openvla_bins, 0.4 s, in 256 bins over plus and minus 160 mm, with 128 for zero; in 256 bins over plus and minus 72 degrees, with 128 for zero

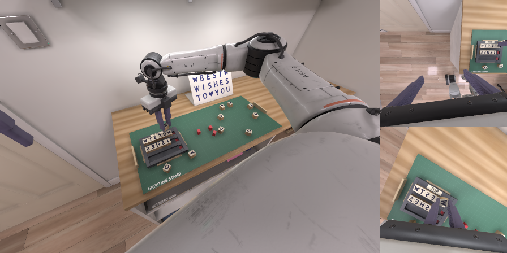R -111 -6 568, 0 67 74, 66 -55 51, 25. L -377 53 217, 0 68 74, 82 -43 39, 128. Base. Camera 493, 0 -68 -74

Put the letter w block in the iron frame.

147 145 112 128 77 72 42 128 128 128 128 128 128 255 128 128 128
